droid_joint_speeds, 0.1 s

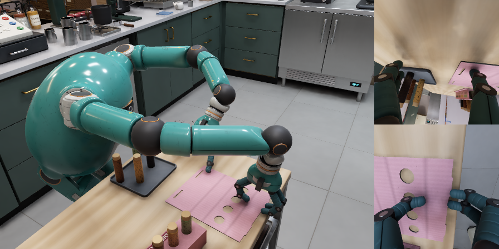R joints 116 66 -87 51 -72 93 -146, 628 -380 844, -12 6 -99, 91 -40 -14, 40, tips 0 -28 130, 12 31 131, -12 27 131. L joints 126 23 -86 70 -43 65 30, 427 -203 866, -43 -47 -77, 82 -55 -12, 126, tips 0 76 145, 12 -74 147, -12 -74 147. Torso joints 345. Base. Camera 540 -1023 1491, -13 85 -52, 99 13 -3

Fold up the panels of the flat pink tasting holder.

[-0.08, 0.21, 0.15, 0.18, 0.14, -0.17, -0.07, 0.70, 0.000, 0.000, 0.000, 0.000, -0.010, 0.000, 0.000, 0.000, 0.000, 0.00, 0.00, 0.00, 0.01, 0.00, -0.01, 0.01, 0.00, 0.000, 0.000, 0.000, 0.000, 0.000, 0.000, 0.000, 0.000, 0.000, 0.000, 0.000, 0.000, 0.00]
